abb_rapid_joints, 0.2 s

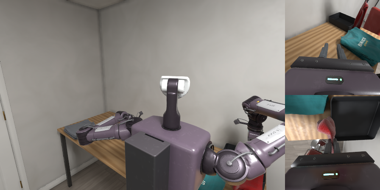R joints 135 40 -130 94 -77 31 -138, 523 -258 272, 6 1 -100, 99 10 6, 6. L joints 111 128 -108 128 -46 34 -124, 385 335 242, 61 -67 -42, -74 -67 0, 29. Torso joints 713. Base. Camera -453 -280 779, 73 64 -24, 65 -76 0
T_ROB_R: MoveAbsJ [135.5,39.5,-130.4,94.4,-76.6,30.7,-138.4], vmax, fine, tool0;
T_ROB_R: g_MoveTo 6.1;
T_ROB_L: MoveAbsJ [110.7,127.9,-107.6,128.1,-46.4,33.5,-123.6], vmax, fine, tool0;
T_ROB_L: g_MoveTo 28.7;
Set_torso [712.9];
Set_base [0.0,0.0,0.0];

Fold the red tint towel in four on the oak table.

T_ROB_R: MoveAbsJ [133.2,36.8,-130.6,89.4,-76.0,31.6,-139.4], vmax, fine, tool0;
T_ROB_R: g_MoveTo 4.0;
Set_base [0.0,0.1,0.0];
